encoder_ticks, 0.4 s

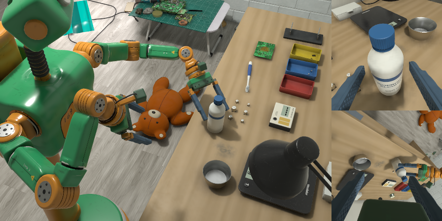R joints 92 27 -46 110 -84 96 55, 344 9 286, 23 55 -80, -55 75 36, 80. L joints 9 59 0 75 -72 57 -64, 460 320 76, 68 -50 -53, -59 -80 0, 80. Torso joints 713. Camera 657 -557 1028, -27 63 -73, 92 39 -1
3092,2356,1524,3304,1096,3142,2674,80,2149,2725,2051,2907,1227,2698,1319,80,713

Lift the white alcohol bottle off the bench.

3110,2331,1502,3270,1081,3148,2727,80,2226,2679,1986,2863,1186,2685,1315,80,713
